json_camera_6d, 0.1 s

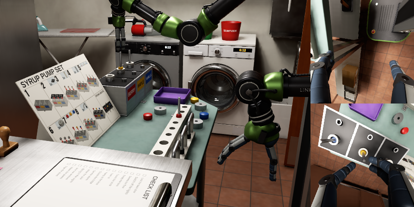R -162 -261 1524, 1 94 35, 23 34 -91, 30, tips 0 -24 146, 12 23 147, -12 23 146. L 258 178 940, -24 89 39, 94 32 -16, 126, tips 0 75 145, 12 -74 147, -12 -74 147. Base. Camera 1340, -1 -94 -34
{"right": {"position": [-0.162, -0.261, 1.524], "rotation": [0.973, -0.089, 0.214, 0.232, 0.337, -0.913], "gripper": 0.030, "thumb": [0.000, -0.024, 0.146], "index": [0.012, 0.023, 0.147], "middle": [-0.012, 0.023, 0.146]}, "left": {"position": [0.258, 0.178, 0.940], "rotation": [0.264, -0.328, 0.907, 0.935, 0.317, -0.158], "gripper": 0.126, "thumb": [0.000, 0.075, 0.145], "index": [0.012, -0.074, 0.147], "middle": [-0.012, -0.074, 0.147]}, "base": [0.000, 0.000, 0.000]}

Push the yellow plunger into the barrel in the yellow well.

{"right": {"position": [-0.158, -0.249, 1.504], "rotation": [0.973, -0.089, 0.214, 0.232, 0.337, -0.913], "gripper": 0.030, "thumb": [0.000, -0.024, 0.146], "index": [0.012, 0.023, 0.147], "middle": [-0.012, 0.023, 0.147]}, "left": {"position": [0.258, 0.179, 0.939], "rotation": [0.264, -0.329, 0.907, 0.935, 0.317, -0.158], "gripper": 0.126, "thumb": [0.000, 0.075, 0.145], "index": [0.012, -0.074, 0.147], "middle": [-0.012, -0.074, 0.147]}, "base": [0.000, 0.000, 0.000]}
